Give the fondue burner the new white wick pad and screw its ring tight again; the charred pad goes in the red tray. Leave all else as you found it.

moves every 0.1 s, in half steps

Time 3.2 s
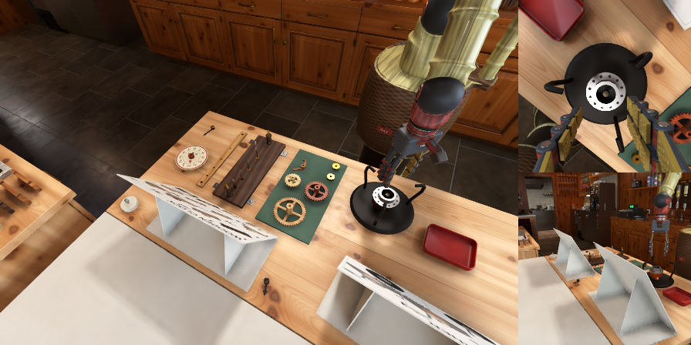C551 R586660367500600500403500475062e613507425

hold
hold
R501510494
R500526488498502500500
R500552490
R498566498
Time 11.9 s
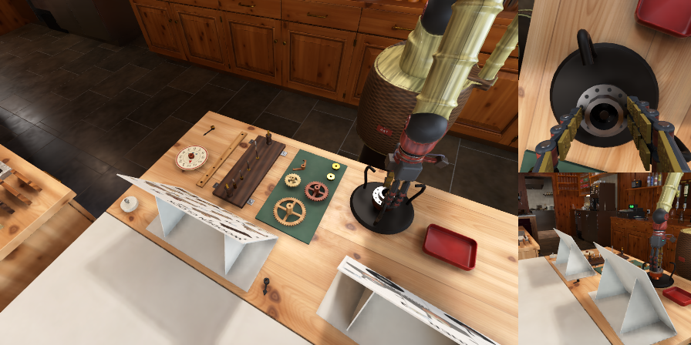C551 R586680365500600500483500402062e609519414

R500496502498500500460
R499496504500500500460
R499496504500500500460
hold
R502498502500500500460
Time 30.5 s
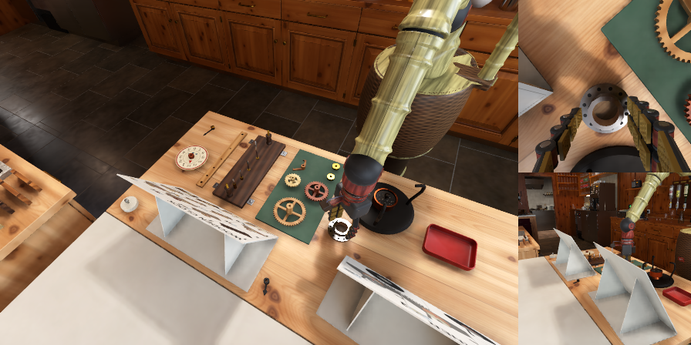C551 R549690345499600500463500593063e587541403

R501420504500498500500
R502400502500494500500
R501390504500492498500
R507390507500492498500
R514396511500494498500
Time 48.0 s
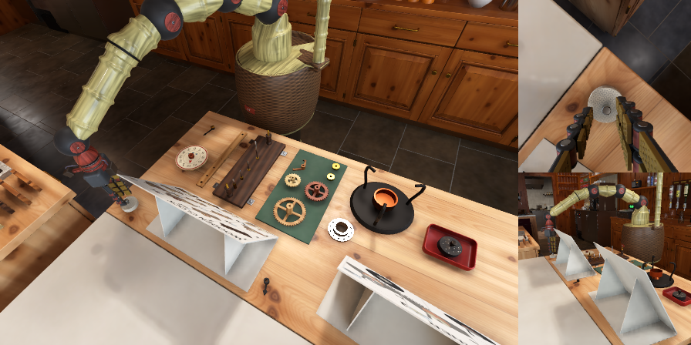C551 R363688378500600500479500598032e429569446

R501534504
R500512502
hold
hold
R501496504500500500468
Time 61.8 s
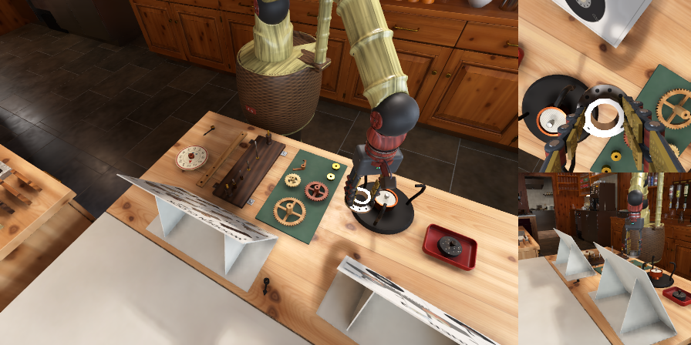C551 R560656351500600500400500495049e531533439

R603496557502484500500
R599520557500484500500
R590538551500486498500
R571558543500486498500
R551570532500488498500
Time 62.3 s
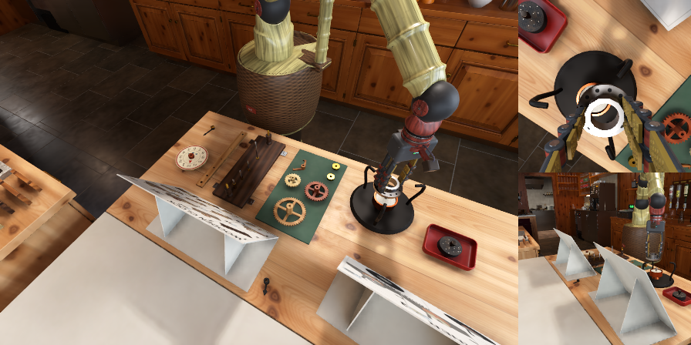C551 R584663363499600500402499482049e544535443

R527566519500492498500
R511548508
R500522502498498500500
R497504504
hold
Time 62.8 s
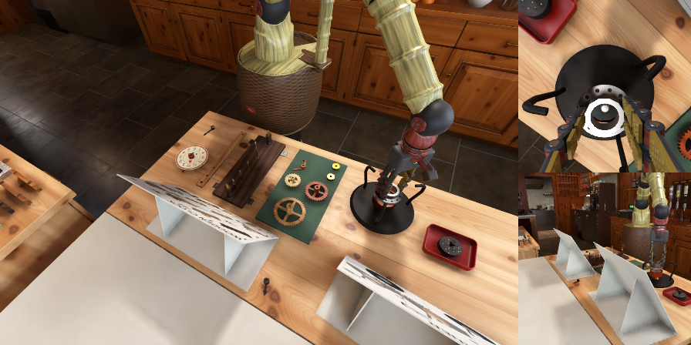C551 R587674365499600500403499478049e547541442

hold
hold
R500510500500500498500
R500522500
R498528502
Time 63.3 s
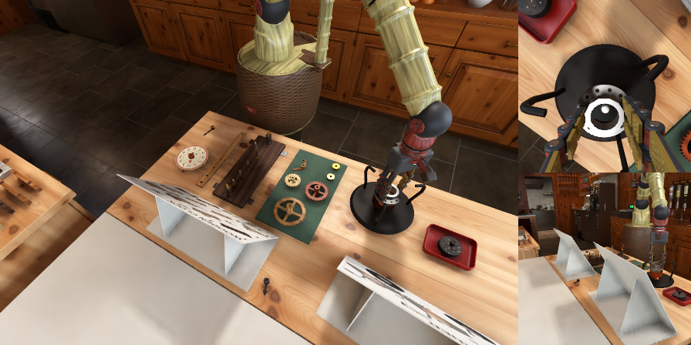C551 R587676365500600500403500478049e547543441

R500522502500504500500
R499512504500528500500
R502500502498556500500
R502498502500584500500
R502498502500604500500
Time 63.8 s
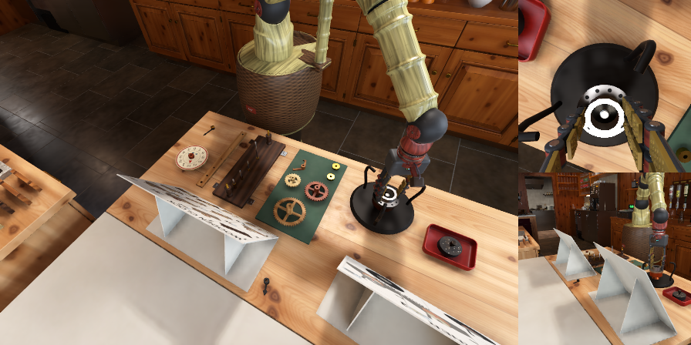C551 R587680365500600501401500512049e547545440

R502498502500614500500
R502498502500616500500
R502498502500616500500
R504498501500616500500
R504498501500616500500
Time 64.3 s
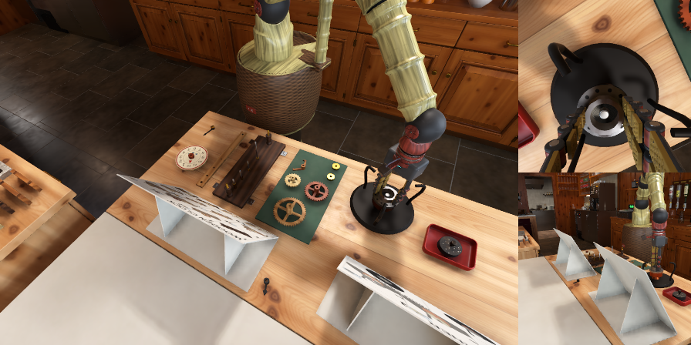C551 R586680366501600500457500590049e547545440

R504498501500616502500
R504498501500616500500
R504498499500616500500
R504498499500616500500
R504498499500616500500
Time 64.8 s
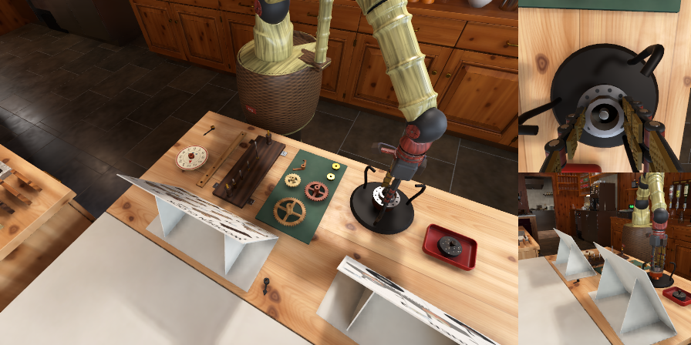C551 R587680366500600500553500585049e548545440

R504498499500616500500
R502498498498618500500
R502498498498618500500
R503498496498616500500
R503498496498616500500
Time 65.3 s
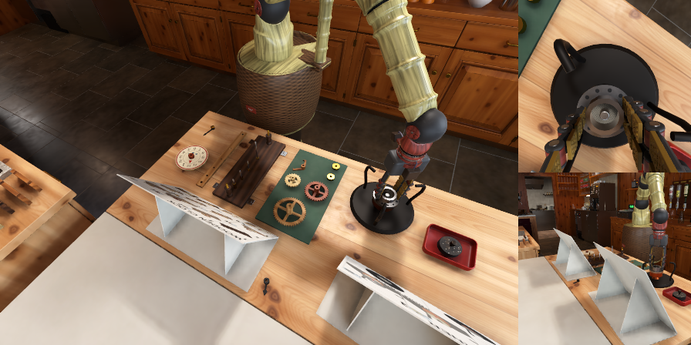C551 R587680366500600501600500499049e548545439

R503498496498616502500
R500498498498616502500
R500498498498616502500
R500498498500616502500
R500498498500616502500
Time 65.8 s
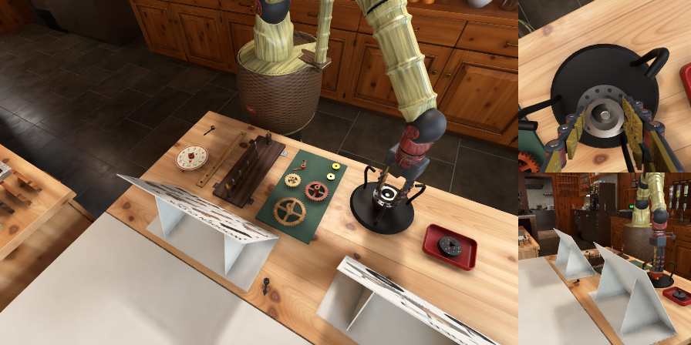C551 R587680366501600501552500415049e547545439

R500498498500616502500
R500498500500616502500
R500498500500616502500
R500498500500614502500
R500498500500598502500
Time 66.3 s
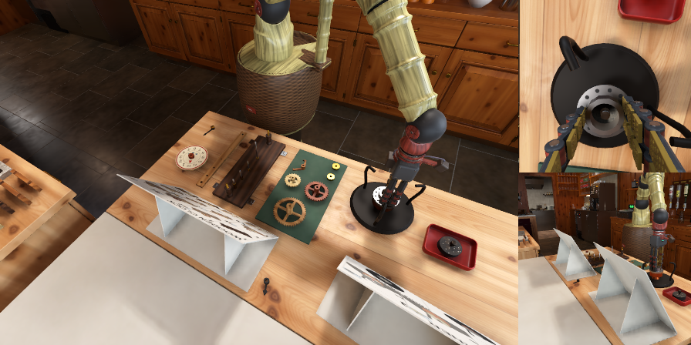C551 R587680366501600500455500411049e547545440

R500498500500576500513
R500498502500546500500
hold
hold
R500496502
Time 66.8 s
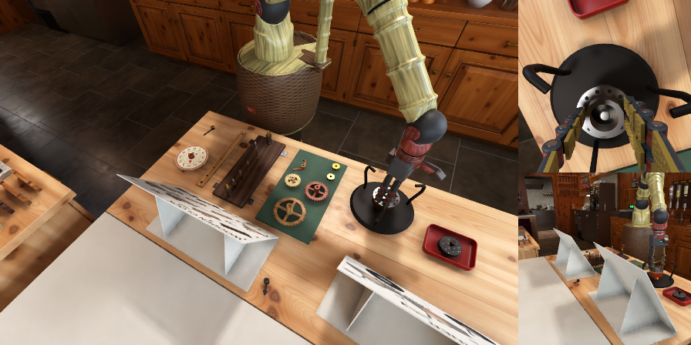C551 R587680365500600500426500432057e548545439

hold
hold
hold
hold
R500496502500474500500
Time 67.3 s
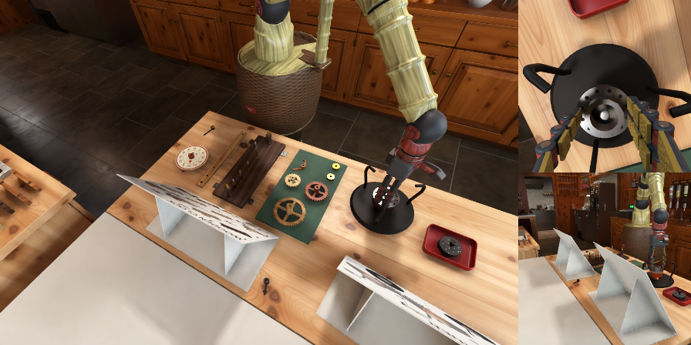C551 R587680365500600500426500432062e547545440

R499496504500444500500
R499496504500414500500
R499496504500398500500
R500496502500390500500
R500496502500388500500
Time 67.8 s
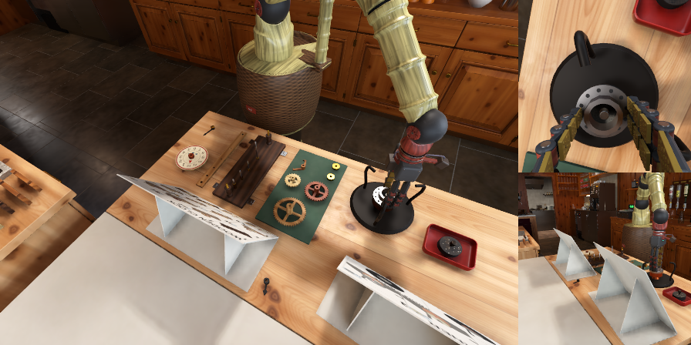C551 R587680365500600500490500400062e548545439

R499496504500386500500
R499496504500386498500
R499496504500388498500
R500496502498388500500
R500496502498388500500
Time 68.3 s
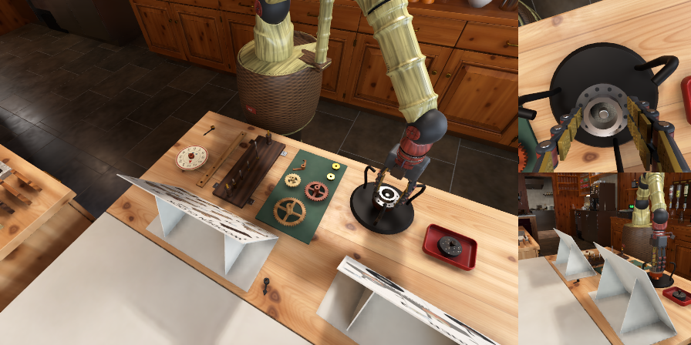C551 R587680365500600500578500438062e547545440

R499496504500388500500
R499494504500388500500
R500494502500386500500
R500496502500386500500
R500496502500388500500
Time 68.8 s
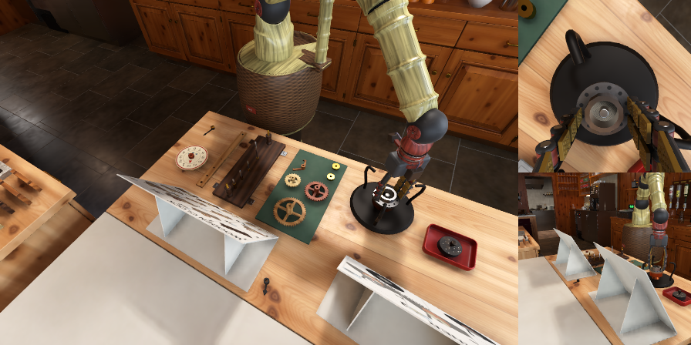C551 R587680365500600500595500532062e548545440

R499496504500388498500
R499496504500390498500
R499496504498404500500
R500496502498426500500
R502496502500458500500
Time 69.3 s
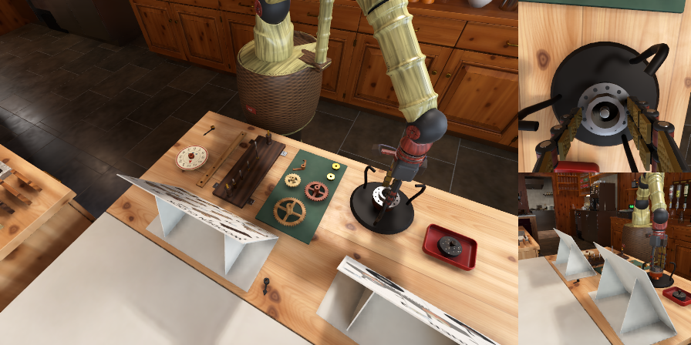C551 R587680365500600500537500593062e547545440

R500496502500484500500
hold
R499496504500500500460
R499496504500500500460
R499496504500500500460
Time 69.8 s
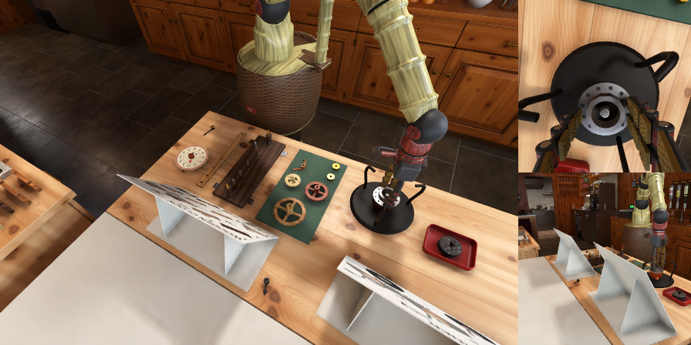C551 R587680365500600501529499596061e547545439

hold
R500496502500502500460
R500496502498500500460
R500496500498500500490
R500496500498500500490
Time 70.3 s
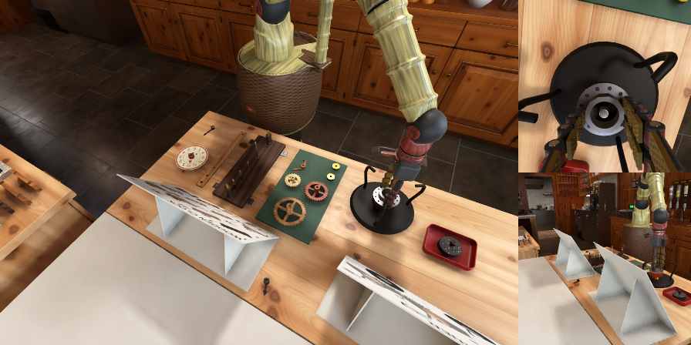C551 R587680366500600501530499595050e547545440

R500496500500506500490
R500496500500526500500
R500496500500554500500
R500496500500582502500
R500496500500602502500
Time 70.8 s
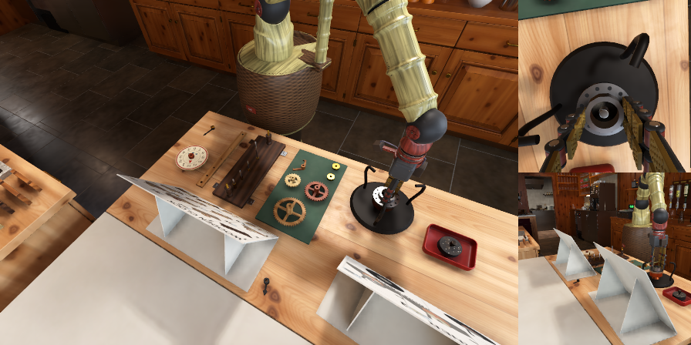C551 R587680366500600501566499575049e547545439

R500496502500612502500
R500496502500614500500
R500496502500614502500
R500496502500614502500
R502496502500614502500
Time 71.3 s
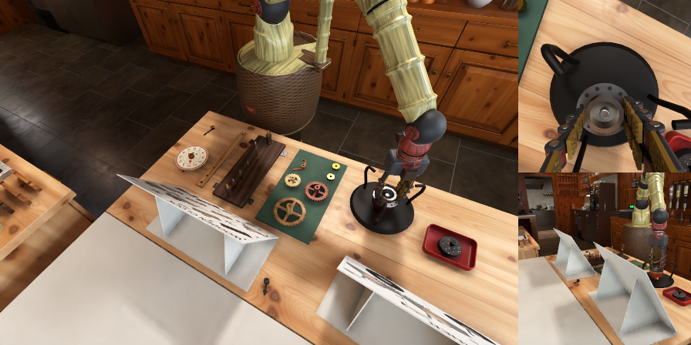C551 R587680365501600501599499485049e547545439

R502496502500614502500
R502496502500614502500
R502496502500614502500
R504496501502614502500
R504496501502612502500
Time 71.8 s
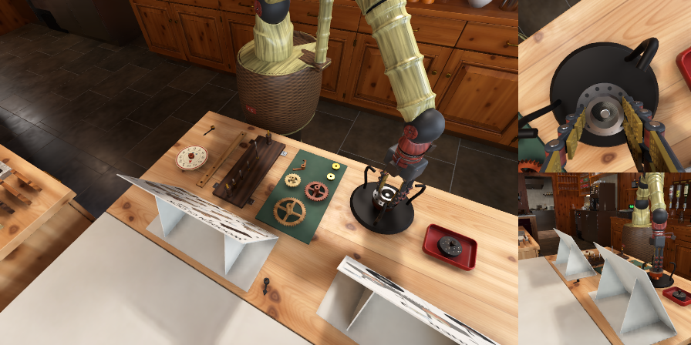C551 R587680366501600500540500409049e547545440

R504496501502612502500
R504496501502614500500
R504496501502614500500
R504496499500610500500
R504496499500596500500
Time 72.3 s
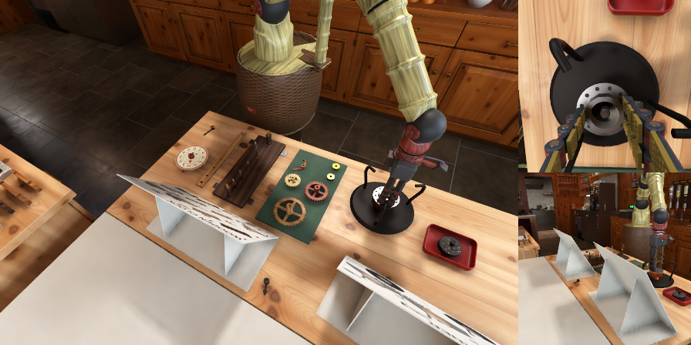C551 R587680366500600500447500415049e548545440

R504496499500576498513
R504494499500544498500
hold
hold
hold
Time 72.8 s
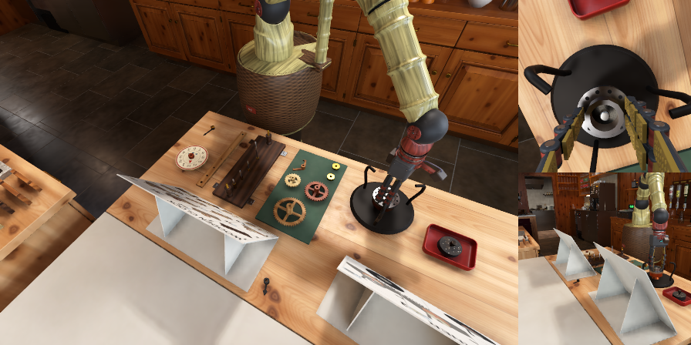C551 R587680365500600500427500432060e548545439

R497496506500500500500
hold
hold
hold
hold
R502498502500474500500
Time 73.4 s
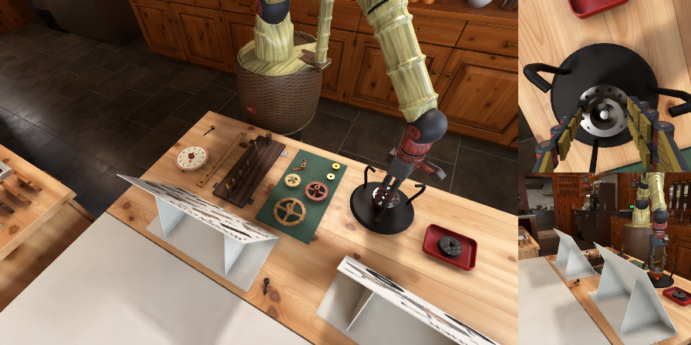C551 R587680365500600500426500432062e547545440

R500496502500444500500
R499496504500414500500
R499496504500398500500
R499498504500390500500
R500496502500388498500
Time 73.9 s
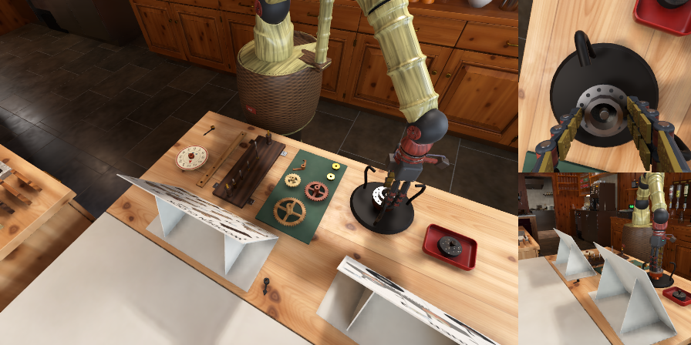C551 R587680365500600501490501400062e548545439

R500496502500388498500
R499496504498386498500
R499496504498386500500
R499496504500388500500
R500496502500388500500
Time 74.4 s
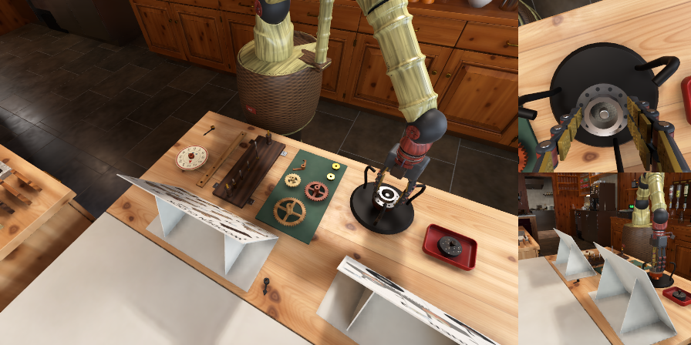C551 R587680365500600500578500438062e548545440

R500496502500388500500
R500496502498386500500
R500496502498386500500
R499496504500388500500
R499496504500388500500
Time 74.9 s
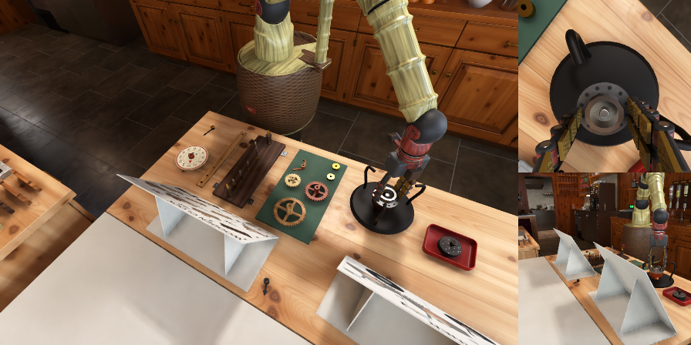C551 R587680365500600500595500532062e548545440

R500496502500388500500
R499498504500390500500
R500496502500404500500
R499496504500426500500
R500496502500458500500
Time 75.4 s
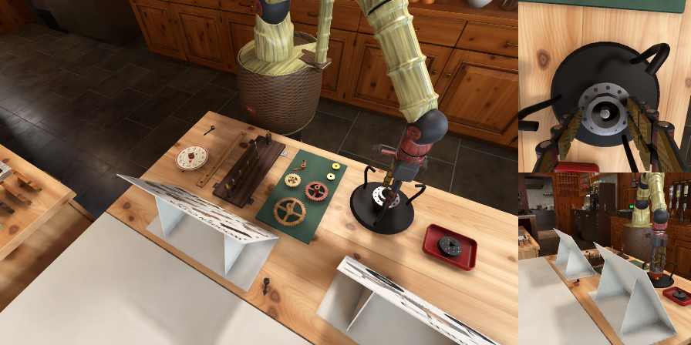C551 R587680365500600500536500593062e548545439

hold
hold
R499496504500500500460
R499496504500500500460
R499496504498500500460
hold
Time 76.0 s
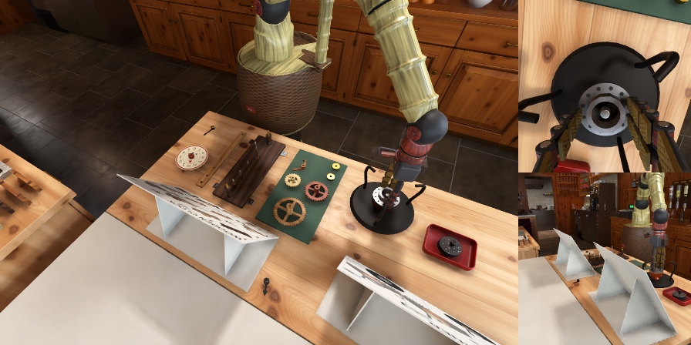C551 R587680365500600500530500595062e548545440

hold
R502496502500500500460
R500496500500500500460
R500496500500500500490
R500496500500500498490
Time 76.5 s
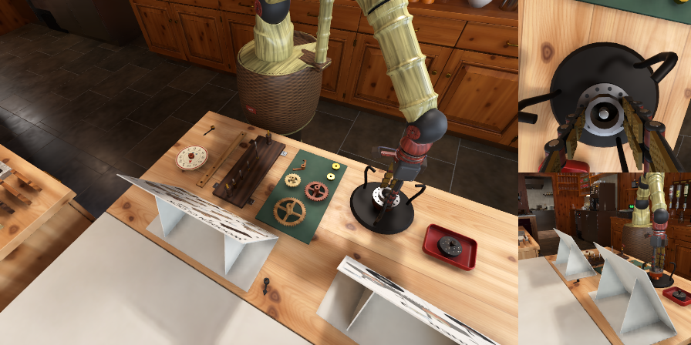C551 R587680366500600500530500595050e548545440

R500496500500500498490
R500496500500504500500
R500496500500526500500
R500496500500552500500
R500496500500578500500
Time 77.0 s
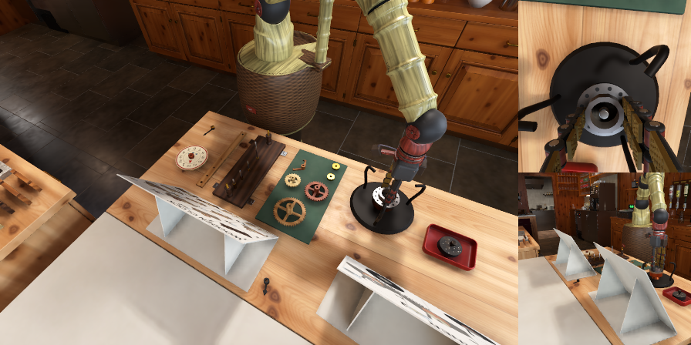C551 R587680366500600500546500589049e548545440

R500496500500596500500
R500496500500606500500
R500496500500610500500
R500496500500610500500
R502496500500608500500
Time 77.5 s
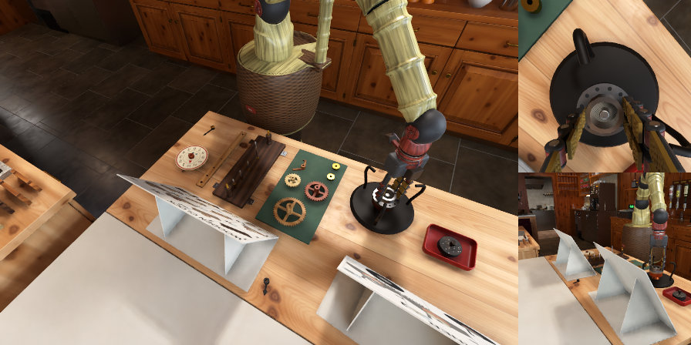C551 R587680366501600500598499520049e547545440

R502496500500608500500
R502496500500608500500
R502496500502610500500
R502496500502610500500
R502496500502608500500
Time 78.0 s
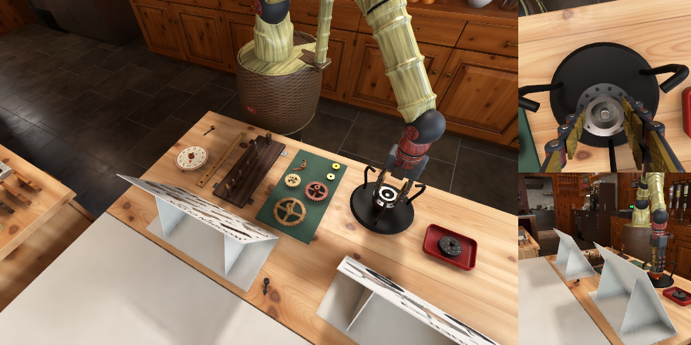C551 R587680366501600500574500432049e547545439

R502496500500608502500
R502496500500608502500
R502496500502606502500
R502496500502596500500
R502496500500584500500
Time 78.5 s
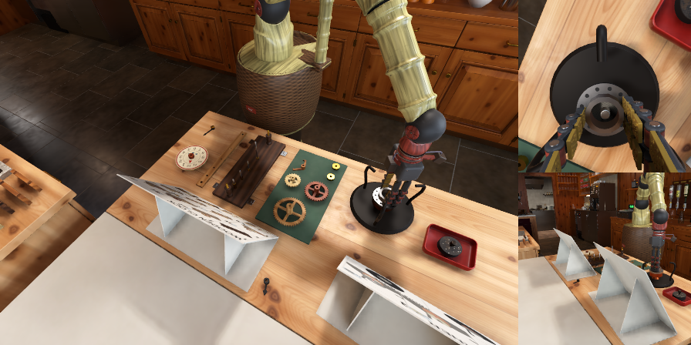C551 R587680366500600500493500400049e548545440

R502496498500570500500
R502496498500558500500
R502496498500546500500
R502496498500542498490
R500496500500528498490
